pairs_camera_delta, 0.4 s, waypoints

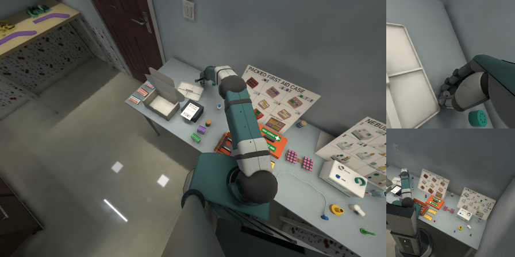R 74 -352 1025, 1 44 90, -15 -89 44, 10, tips 15 32 125, 24 56 126, 6 59 126. Base. Camera 822, 0 -40 -92

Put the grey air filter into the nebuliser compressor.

position x=+1 y=-6 z=-17 grip=-10 thumb thumb_x=+1 thumb_y=+15 thumb_z=-5 index index_x=-2 index_y=-7 index_z=-3 middle middle_x=+0 middle_y=-6 middle_z=-3 | base forward=+0 left=+0 turn_left=+0.0
